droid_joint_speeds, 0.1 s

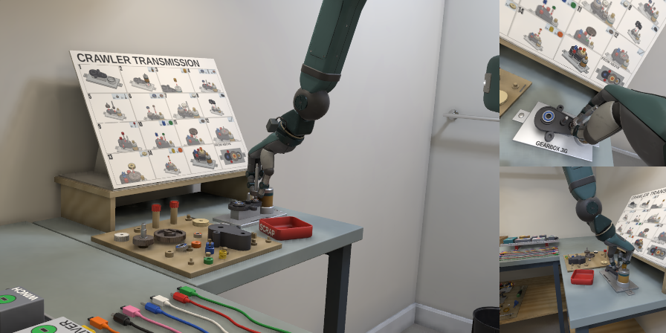R joints 18 63 100 -20 17, 613 -157 64, 7 16 -98, 85 -53 -3, 5, tips 15 32 124, 16 60 125, 6 45 63. Torso joints 852. Base. Camera 125 1036 336, 39 -91 -17, -92 -40 5

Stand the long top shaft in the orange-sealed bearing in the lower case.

[0.00, 0.03, -0.03, -0.01, 0.00, 1.00, 0.000, 0.000, 0.000, 0.000, 0.000, 0.000, 0.000, 0.000, 0.000, 0.000, 0.000, 0.000, 0.00]
